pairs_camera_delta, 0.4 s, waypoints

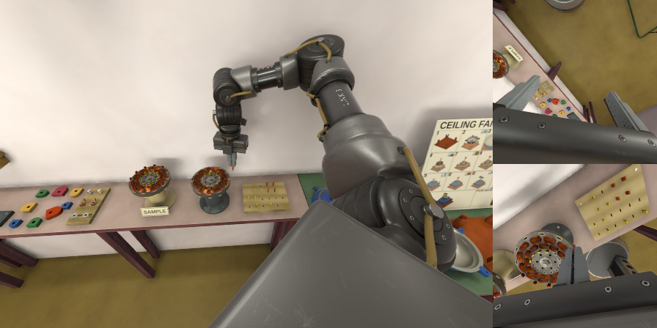R -52 -4 708, 0 73 68, 97 15 -17, 2. L -554 68 213, 0 73 68, -69 49 -53, 110. Base. Head -46 43. Camera 693, 0 -73 -68

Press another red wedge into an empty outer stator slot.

R: position x=-126 y=-6 z=+5 rotation rx=+0.2 ry=+6.4 rz=+6.2 grip=-2 | L: position x=+0 y=+0 z=+0 | base forward=+0 left=+0 turn_left=+0.0
